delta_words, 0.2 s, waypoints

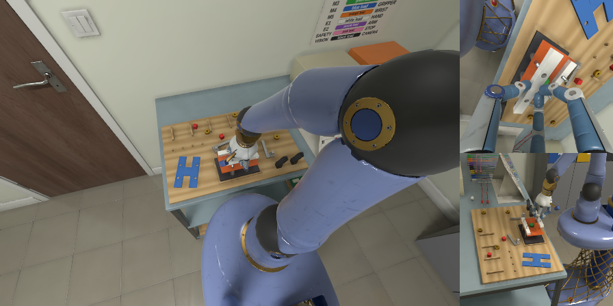R 37 594 365, -6 98 19, -26 -20 94, 13, tips 0 -18 146, 7 10 143, -8 10 143. Base. Head -15 57. Camera 728, 0 84 54, 100 0 0

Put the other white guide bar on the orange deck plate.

R left 1 away 1 close 13t500510496i497492497m503493497 B500500500
